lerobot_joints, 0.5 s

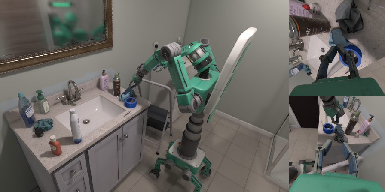R joints 138 37 48 118 13 -12 103, 483 -44 1115, 28 86 -42, 95 -31 0, 30. L joints 153 -2 15 109 -49 -26 3, 562 217 1012, 47 14 -87, -66 -60 -45, 3. Torso joints 257. Base. Camera -241 1242 1742, 46 -71 -53, -81 -58 7
{"right_j1.pos": 138.4, "right_j2.pos": 37.4, "right_j3.pos": 47.7, "right_j4.pos": 117.9, "right_j5.pos": 12.9, "right_j6.pos": -11.5, "right_j7.pos": 103.0, "right_grip.pos": 26, "left_j1.pos": 153.4, "left_j2.pos": -1.5, "left_j3.pos": 15.0, "left_j4.pos": 109.2, "left_j5.pos": -48.7, "left_j6.pos": -26.2, "left_j7.pos": 3.2, "left_grip.pos": 2, "t1.pos": 256.5, "forward.pos": 0.0, "left.pos": 0.0, "turn_left.pos": 0.0}

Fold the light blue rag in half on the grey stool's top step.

{"right_j1.pos": 138.3, "right_j2.pos": 37.5, "right_j3.pos": 47.7, "right_j4.pos": 117.9, "right_j5.pos": 12.8, "right_j6.pos": -11.5, "right_j7.pos": 102.9, "right_grip.pos": 26, "left_j1.pos": 161.3, "left_j2.pos": 6.9, "left_j3.pos": 22.7, "left_j4.pos": 101.2, "left_j5.pos": -42.6, "left_j6.pos": -45.7, "left_j7.pos": -8.0, "left_grip.pos": 0, "t1.pos": 257.4, "forward.pos": 0.0, "left.pos": -0.1, "turn_left.pos": 0.0}
